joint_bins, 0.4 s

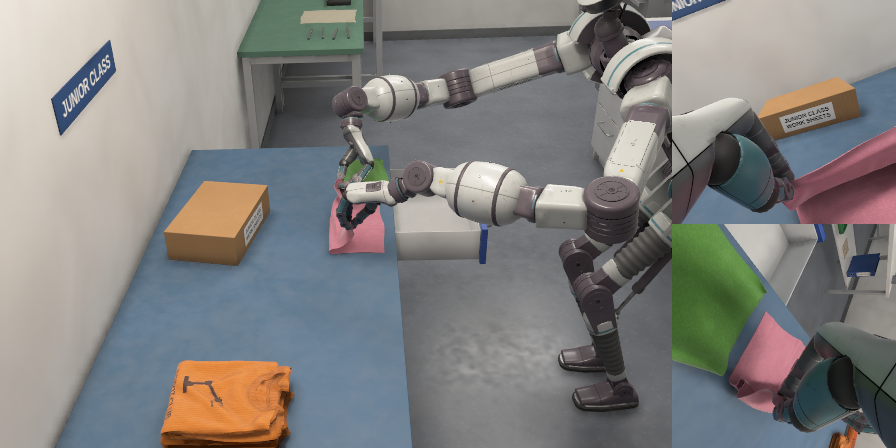R joints 95 16 -58 67 93 -74 -136, 894 97 882, 56 52 -64, -82 46 -34, 0, tips 20 50 154, 25 65 155, 6 60 154. L joints 88 63 -65 99 42 -35 56, 869 341 901, 35 -24 -90, -93 -4 -35, 0, tips 18 -47 154, 26 -62 154, 5 -60 154. Torso joints 394. Base. Camera 835 2038 1892, 4 -86 -51, -100 -2 -4

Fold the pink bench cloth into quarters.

122 137 128 152 120 136 135 0 128 128 128 128 128 128 128 128 128 112 134 138 140 98 137 150 0 128 128 128 128 128 128 128 128 128 128 128 128 128
